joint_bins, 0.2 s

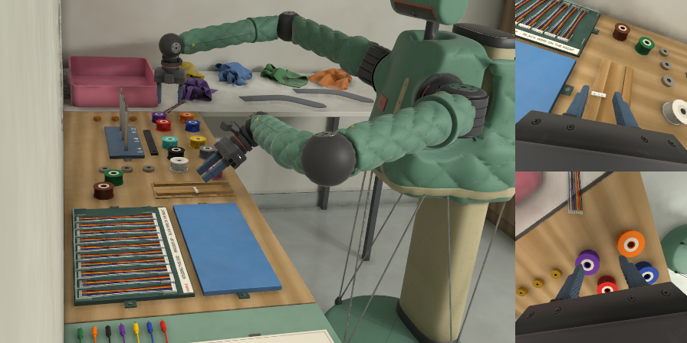R joints 110 76 -117 96 -87 83 -56, 717 -647 861, -1 -1 -100, -96 27 1, 63. L joints 88 33 -102 125 31 -91 104, 716 26 844, 76 8 -64, 11 -99 0, 44. Torso joints 550. Base. Camera 1077 1687 1545, -28 -89 -37, -96 26 9

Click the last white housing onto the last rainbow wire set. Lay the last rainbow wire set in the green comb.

117 138 140 117 124 129 132 156 126 128 127 127 126 129 129 101 134 128 128 128
